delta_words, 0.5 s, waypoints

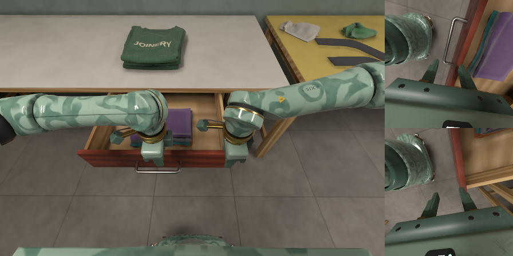R 107 459 216, 0 100 -1, 1 1 100, 48. L -98 459 220, -1 100 -1, -1 1 100, 48. Base. Head 0 55. Camera 1287, 0 82 57, 100 0 0

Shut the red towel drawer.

R right 50 up 24 near 11 L left 37 down 61 near 40 tipaway 32 cw 1 tipleft 1 close 2 B500500500
